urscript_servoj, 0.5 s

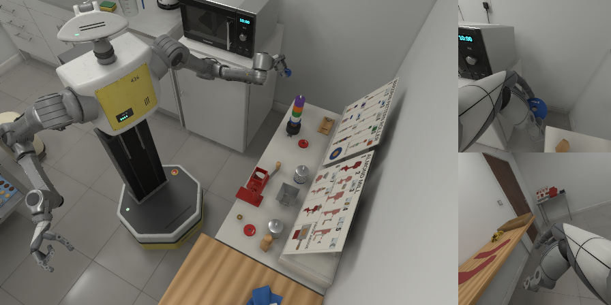R joints -51 27 10 124 -38 -21 144, 308 -527 946, 85 17 -49, 24 -97 7, 48, tips 11 7 134, 16 95 136, 7 47 80, -11 44 71. L joints -16 40 27 118 -6 -103 124, 311 758 1020, 46 43 -78, 68 -73 -1, 31, tips 14 -18 124, 18 -80 124, 7 -49 67, -11 -47 60. Torso joints 803. Base. Camera 983 -332 2064, -41 41 -81, 71 70 -1
servoj([-0.8944, 0.4726, 0.1738, 2.1704, -0.6607, -0.3660, 2.5201]) # right
rq_move(137) # right
set_thumb([0.011, 0.007, 0.134]) # right
set_index([0.016, 0.095, 0.136]) # right
set_middle([0.007, 0.047, 0.080]) # right
set_ring([-0.011, 0.044, 0.071]) # right
servoj([-0.2764, 0.6971, 0.4716, 2.0536, -0.1098, -1.7916, 2.1600]) # left
rq_move(180) # left
set_thumb([0.014, -0.018, 0.124]) # left
set_index([0.018, -0.080, 0.124]) # left
set_middle([0.007, -0.049, 0.067]) # left
set_ring([-0.011, -0.047, 0.060]) # left
set_torso([0.803])
set_base([0.000, 0.000, 0.0000])

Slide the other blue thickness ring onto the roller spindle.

servoj([-0.8956, 0.4746, 0.1740, 2.1724, -0.6592, -0.3673, 2.5206]) # right
set_thumb([0.012, 0.006, 0.134]) # right
set_index([0.017, 0.095, 0.136]) # right
servoj([-0.2106, 0.7592, 0.3640, 2.2352, 0.0108, -1.7882, 2.0287]) # left
rq_move(218) # left
set_thumb([0.017, -0.040, 0.118]) # left
set_index([0.021, -0.060, 0.116]) # left
set_middle([0.007, -0.048, 0.068]) # left
set_torso([0.802])
